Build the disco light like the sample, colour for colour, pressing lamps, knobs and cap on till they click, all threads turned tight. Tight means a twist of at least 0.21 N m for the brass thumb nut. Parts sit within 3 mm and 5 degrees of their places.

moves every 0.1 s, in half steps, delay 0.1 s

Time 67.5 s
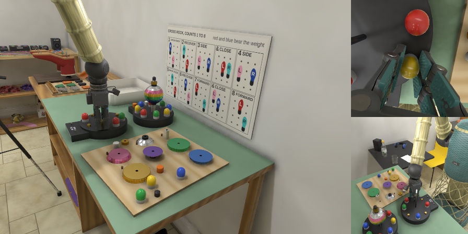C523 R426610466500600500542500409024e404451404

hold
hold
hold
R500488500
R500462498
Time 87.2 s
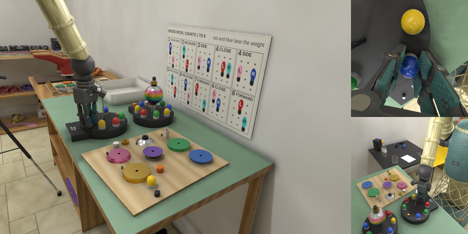C523 R411609469500600500458500409024e388449410

R500522500e505512514
R500528500e505514516
Re505514514
R500522500500500500500
hold
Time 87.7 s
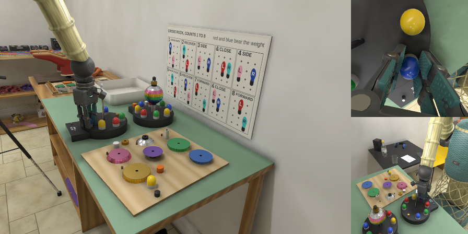C523 R411610469500600500458500409024e388450411

hold
R500508500
R500498500
R500496500
hold
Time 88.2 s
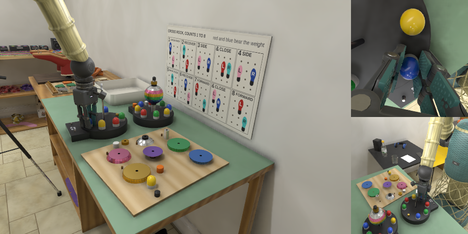C523 R411610469500600500458500409024e388450411

hold
R500496500500500500518
hold
R500496500
hold
R500486500
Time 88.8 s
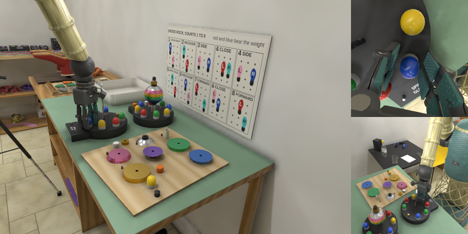C523 R411609469500600500458500409042e388449410

R500460500
R504432492500502500500
R513414483500504500500e489456433
R530418468500506500500
R547438452498508500500
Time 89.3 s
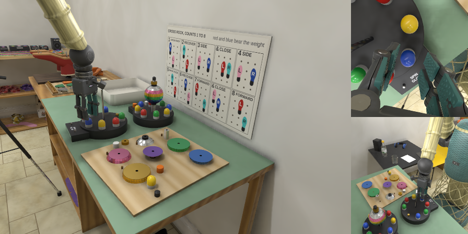C523 R414592465500600501455501411042e385440397

R561466437498508500500
R568490429500510500500
R574506424500510500500e546492456
R574514420498510500500
R574518420498508500500
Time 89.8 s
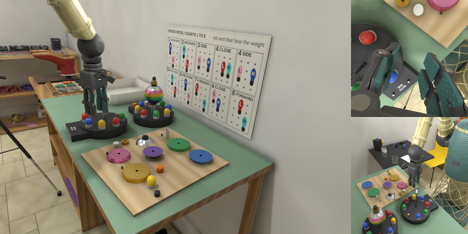C523 R430589448500600501448500414042e394436383

R572518422498508500500
R572516422500510500503
R574518422500510498500e546504464
R576518422498510498500e546506466
R574516422498510498500e544508466
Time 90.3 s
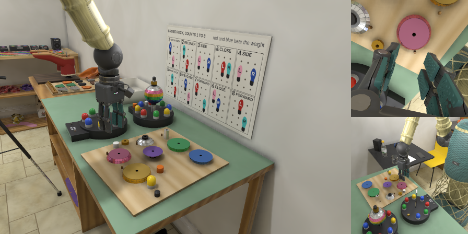C523 R450593427499600501441500419042e408437373

R574516424498508498500
R574516422498508498500
R574518422498510498500
R574518422500510498500
R572522424500510500500e550518459
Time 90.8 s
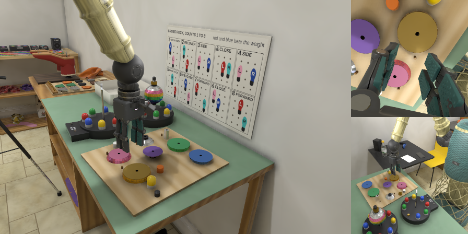C523 R469598406500600500434500424045e420440362

R570528426498510500500e554524465
R559530439498508498500
R542526458498506498500
R521516477
R508506492
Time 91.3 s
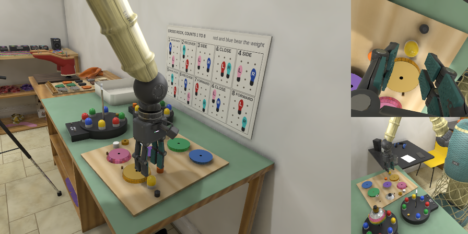C523 R484605390499600500429500429045e431446355

hold
hold
hold
hold
R500522500
